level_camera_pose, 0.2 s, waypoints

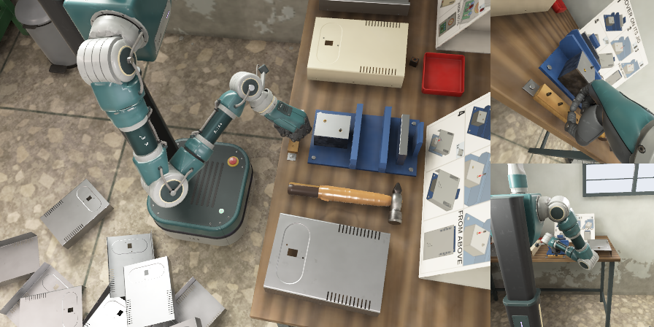R -10 1227 670, 6 96 -28, 97 -12 -19, 0, tips 18 37 106, 19 53 108, 6 44 63, -10 42 57, -22 41 52. Base. Camera 1244, -11 89 44, 99 12 0
R498807418506596472597488481000t500500500i500500500m500500500r500500500l500500500 B500500500

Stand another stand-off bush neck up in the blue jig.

R498806418t501506497i501495497
